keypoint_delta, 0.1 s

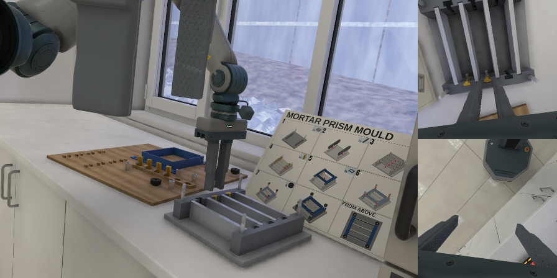R -30 14 232, 0 100 0, 21 0 98, 128. L 50 280 877, 0 100 0, -75 0 -66, 24. Base. Camera 361, 2 19 98, 99 -13 0

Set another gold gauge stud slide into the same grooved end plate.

R499500500501500500501499500 L473482545494501509507501489 B500500500
